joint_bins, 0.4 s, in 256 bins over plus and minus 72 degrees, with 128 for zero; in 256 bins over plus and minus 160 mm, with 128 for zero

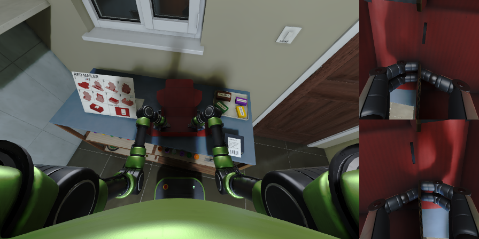R joints -5 5 95 39 -91 98, 502 -114 8, 5 -1 -100, 0 -100 1, 0, tips 0 -7 128, 12 10 131, -12 9 130. L joints -3 4 95 40 -92 96, 501 127 8, 6 0 -100, 0 -100 0, 0, tips 0 6 128, 12 -8 131, -12 -8 129. Torso joints 644. Base. Camera 99 1 833, 50 0 -87, 1 -100 0

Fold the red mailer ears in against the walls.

128 126 133 127 137 120 40 128 118 129 128 138 128 128 137 128 128 128 128 128 128 128 0 128 129 129 128 129 127 128 128 128 128 128 128 128
